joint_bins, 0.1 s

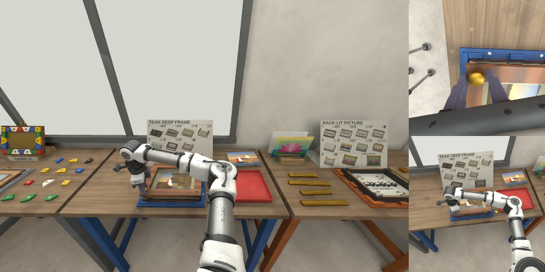R joints 14 86 -86 92 86 -94 -28, 711 289 72, 0 0 -100, 96 27 0, 35. Torso joints 674. Base. Camera 260 1 628, 86 1 -51, 1 -100 0

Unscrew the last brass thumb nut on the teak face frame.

128 127 129 128 127 127 173 81 127 128 128 128
